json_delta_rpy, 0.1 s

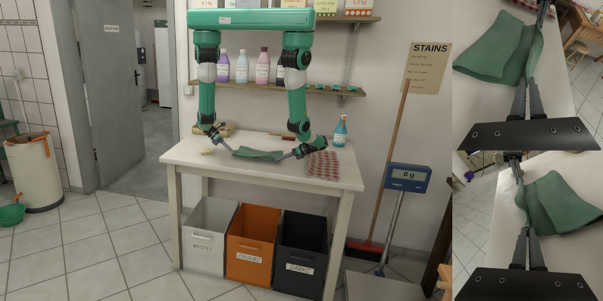R 215 -133 32, -4 86 -51, 92 -17 -35, 5. L 214 131 33, -1 -80 -60, -92 -23 33, 6. Base. Camera -1289 -367 666, 88 32 -37, 35 -94 2

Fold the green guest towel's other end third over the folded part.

{"right": {"position": {"x": 5.4, "y": 0.3, "z": 3.9}, "rotation": {"roll": -0.4, "pitch": 6.0, "yaw": -4.0}, "grip": 0.07}, "left": {"position": {"x": 5.3, "y": -0.1, "z": 4.1}, "rotation": {"roll": 0.2, "pitch": 5.5, "yaw": 4.3}, "grip": 0.00}}
